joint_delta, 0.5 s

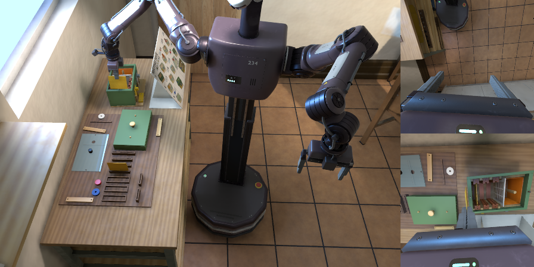R joints 59 144 -112 95 -44 20 -59, -67 -661 1098, 1 -5 -100, -97 -24 0, 1. L joints 145 23 -146 73 -84 54 117, 544 285 1405, 0 0 -100, 0 100 0, 110. Torso joints 939. Base. Camera 1158 49 2266, -62 -13 -77, -21 98 -1

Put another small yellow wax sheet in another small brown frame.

R488486419396571581445499 L499500499499500500499500 B500500500
